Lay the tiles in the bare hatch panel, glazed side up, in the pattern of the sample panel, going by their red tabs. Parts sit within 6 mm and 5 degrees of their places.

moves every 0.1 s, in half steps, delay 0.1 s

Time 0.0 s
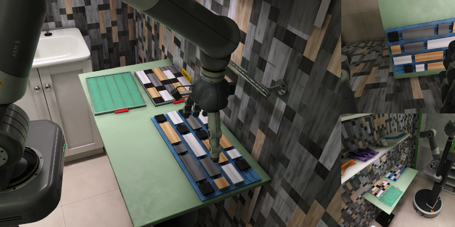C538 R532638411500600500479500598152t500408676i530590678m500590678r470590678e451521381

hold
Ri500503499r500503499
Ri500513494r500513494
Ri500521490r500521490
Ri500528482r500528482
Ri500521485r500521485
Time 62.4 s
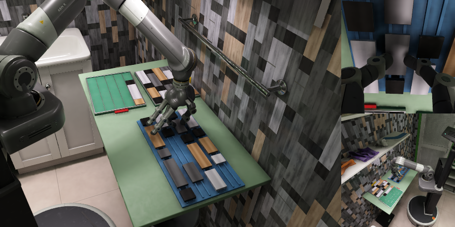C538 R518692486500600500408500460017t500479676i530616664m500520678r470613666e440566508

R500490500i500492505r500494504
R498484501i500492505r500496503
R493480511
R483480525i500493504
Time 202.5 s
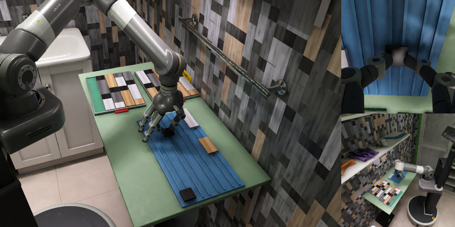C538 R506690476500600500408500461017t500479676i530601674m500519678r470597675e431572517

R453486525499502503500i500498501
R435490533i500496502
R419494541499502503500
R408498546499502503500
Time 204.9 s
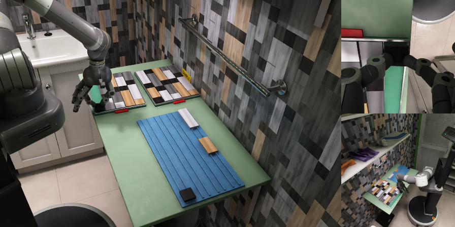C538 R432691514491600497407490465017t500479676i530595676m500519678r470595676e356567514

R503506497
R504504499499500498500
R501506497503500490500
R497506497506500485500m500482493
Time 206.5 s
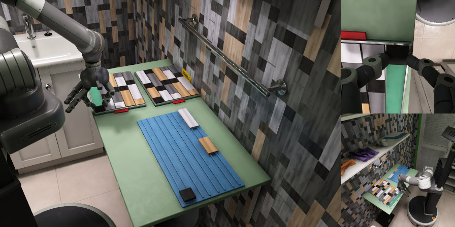C538 R433690512500600500406500465027t500473676i530624657m500523678r470625657e350568511

R564486470
R579492464500498500500
R587498459
R593500455
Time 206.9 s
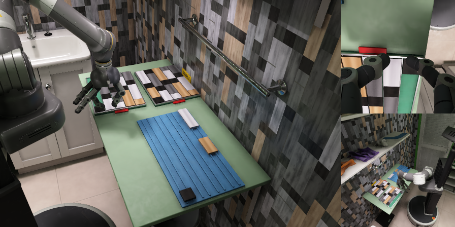C538 R447687506500600500406500465026t500474675i530625657m500523678r470625657e364565516

R593500455500498500500
R591500458
R591500456
R591500456499500498500
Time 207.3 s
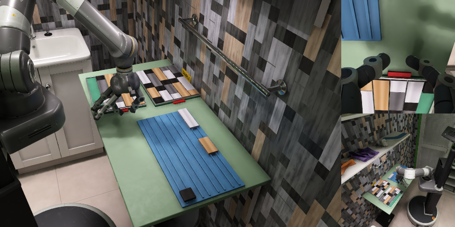C538 R467687496499600500407499464025t500474675i530625657m500523678r470625657e388565521

R591500456499498498500
R591500456
R591498458
R591498458499500498500
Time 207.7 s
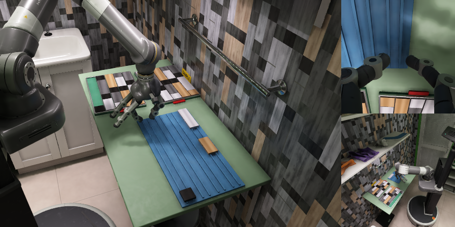C538 R488687486499600500407499462025t500474675i530625657m500523678r470625657e411567521

R591500456499498498500
R591500456
R591500458e580526475
R591500456e579528471
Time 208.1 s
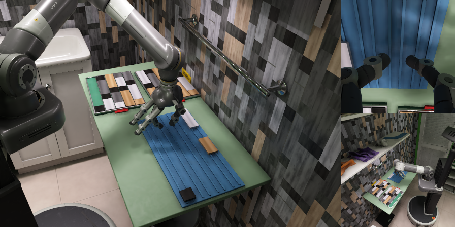C538 R508687477499600499408499462025t500474675i530625657m500523678r470625657e431571516

R591500456501498497500e577524465
R591498456
R589500457499498498500
R579500464
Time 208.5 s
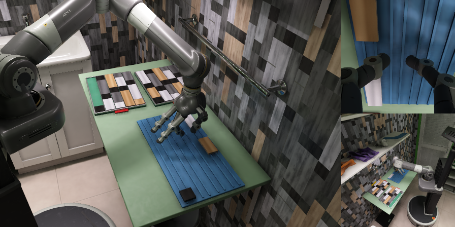C538 R528687467499600500408499461025t500474675i530625657m500523678r470625657e449577508

R565500469
R547498477
R531500485
R513500494
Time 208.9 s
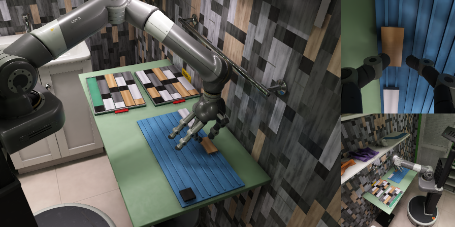C538 R543687460499600499408499460025t500474675i530625657m500523678r470625657e461582500

R502500499
hold
hold
R500512500502500499500
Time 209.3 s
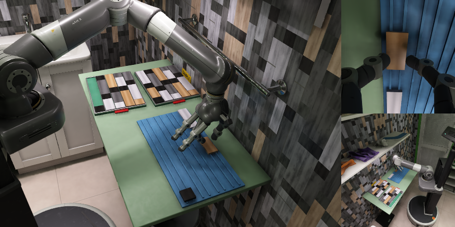C538 R545687459500600499408500460025t500474675i530625657m500523678r470625657e462583499

R498524501
R498524501
R500516500t500503500m500496500
R500508500t500504500
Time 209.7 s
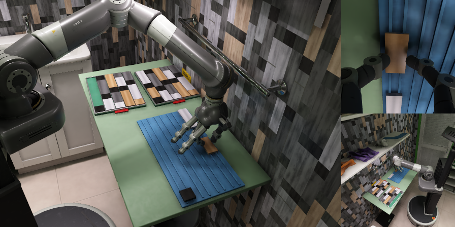C538 R545691459500600500408500460025t500474675i530625657m500523678r470625657e462584499

R500504500m500496500
R500502500t500504500m500495500
Rt500504500
Rm500495500
Rt500499500m500495500
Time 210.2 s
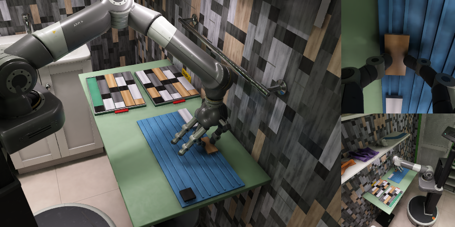C538 R545692459500600500408500460017t500478676i530625657m500519678r470625657e463585499

Rt500503499i500499501m500493498r500498501
Rt500508497i500493506m500487495r500494506
Rt500513495m500482492r500493506
Ri500492506r500492506
R500498500i500492506r500492506
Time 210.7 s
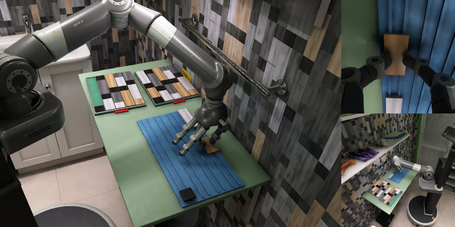C538 R545692459500600500408500460017t500478676i530619662m500518679r470619661e463585499

R500492500i500492506r500492506
R498484501i500492505r500492505
R488480508i500492505r500492505
R474480515i500492505r500492505
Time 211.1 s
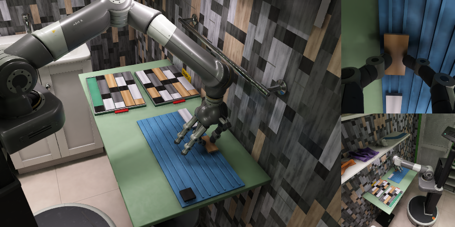C538 R544690459500600500408500460017t500478676i530610668m500518679r470609668e462584499

R454484526i500492505r500492505
R439490538499500503500i500492505r500492505
R425494545i500492504r500492504e437482545
R417498548499502503500
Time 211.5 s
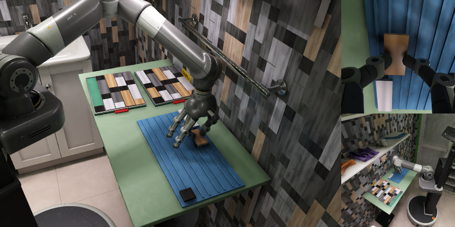C538 R533687466500600500408500460017t500478676i530601674m500518679r470600674e454579505

R414500551
R412500552499502503500i500497501r500497501
R412500552
R414500551499502504500
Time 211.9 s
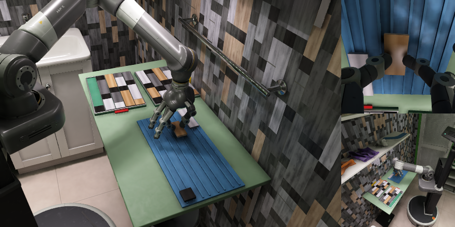C538 R514687477499600499408499462017t500478676i530595676m500518679r470595676e437574515

R413498549
R414500551499500504500
R412500552e414494521
R412500552499502503500
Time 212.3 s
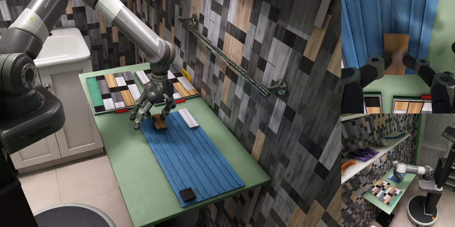C538 R494687489497600499407497462017t500478676i530594676m500518679r470594676e418570520

R414500551499502503500
R414500551
R413500549499500504500
R413500549499502504500
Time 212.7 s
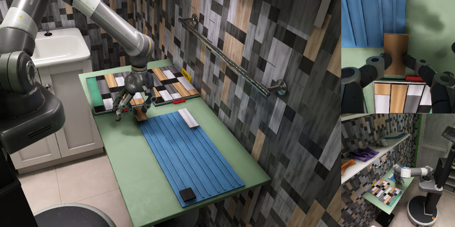C538 R475687500496600498407496463017t500478676i530594676m500518679r470594676e397569523

R414500551
R414500551499500503500
R414500551499500504500
R414500551499502504500
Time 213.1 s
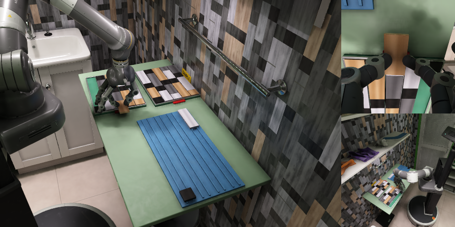C538 R455687512495600498407494464017t500478676i530594676m500518679r470594676e376568521

R414500551
R415502548
R424504543499500503500
R438506536
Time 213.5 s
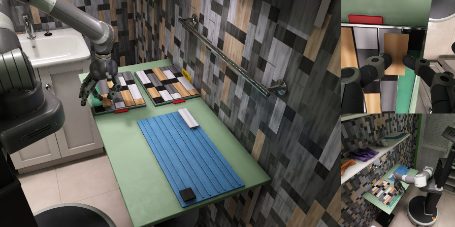C538 R436687523493600497407493465017t500478676i530594676m500518679r470594676e358568515

R456506526501502504500
R472504516
R486502509
R497500503
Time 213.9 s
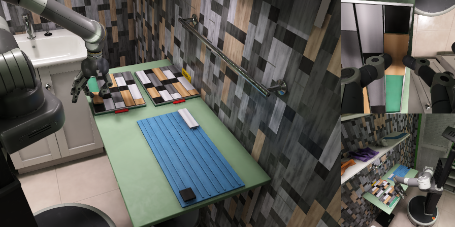C538 R427689528492600497406491466017t500478676i530594676m500518679r470594676e350570512

hold
hold
hold
R497510499
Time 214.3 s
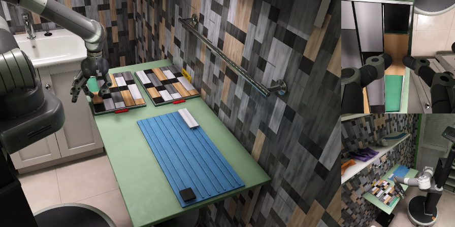C538 R427689528492600497406491466017t500478676i530594676m500518679r470594676e350569512

R497520499
R499520498
R503512497
R503506497
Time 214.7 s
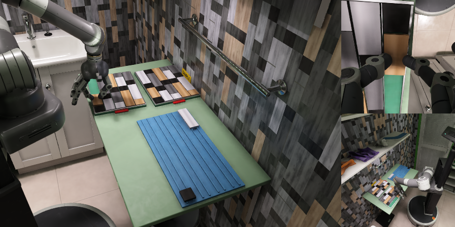C538 R427692528492600497406491466017t500478676i530594676m500518679r470594676e350572513

R504504499
R499506498504500492500
R497506497506500485500t500512496m500483493r500501500
R495502498504498488500t500508497i500508496m500487494r500508496
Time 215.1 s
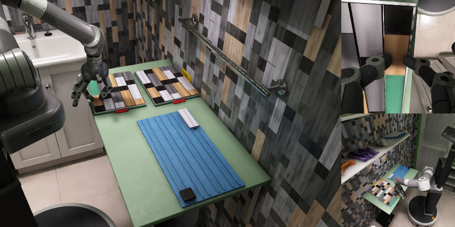C538 R427693527495600499406495466017t500478676i530594676m500518679r470594676e349573513

R497502499502500493500t500502499i500520489m500497498r500520489
Rt500498500i500520489m500504500r500522487
Rt500497500i500520487m500505500r500520487
Rt500496500i500515489m500506500r500514489
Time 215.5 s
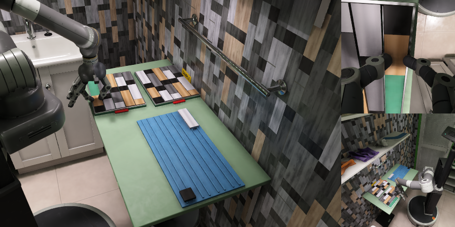C538 R427694527500600501406500466018t500477676i530613667m500519678r470614666e343575510

Rm500503500
R500498500t500497500
R500492500r500504497
R503484497t500498501i500502498
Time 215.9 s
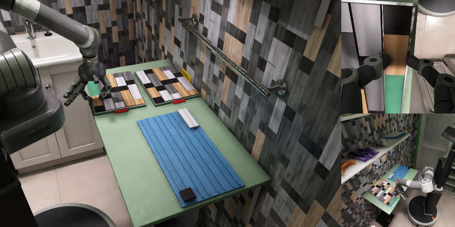C538 R427693527500600500406500466025t500475676i530623659m500523678r470622660e343574510

R509478489t500500501r500503497e502488495
R517476477t500501500r500501499e510484499
R531478460500498500500e525478504
R544486445i500503497
